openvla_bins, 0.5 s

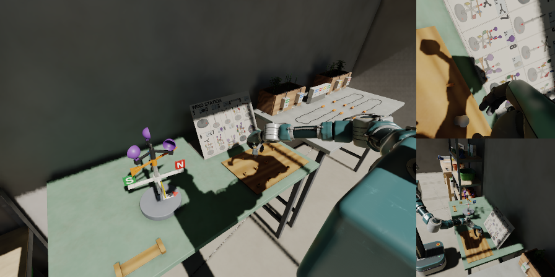R 256 51 1028, 34 55 76, -67 -43 61, 35, tips 15 22 124, 23 72 126, 6 72 125, -10 40 67, -22 39 60. Base. Camera 683, 2 -83 -56

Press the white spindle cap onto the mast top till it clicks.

128 152 146 127 125 129 93 128 128 128 128 128 128 128 128 128 128 128 128 128 128 128 128 128 128
